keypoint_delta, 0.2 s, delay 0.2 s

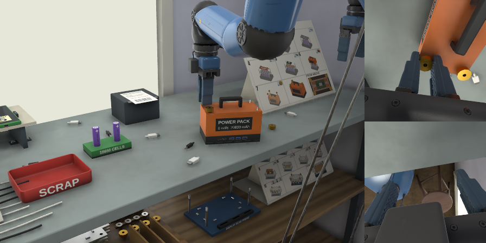R 541 228 1189, 0 100 0, 80 0 60, 94. L 63 311 989, 0 100 0, 27 0 -96, 20. Base. Camera 417, 0 36 93, 100 0 0

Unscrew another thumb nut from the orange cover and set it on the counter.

R500500500 L500500500518500527481500474 B500500500
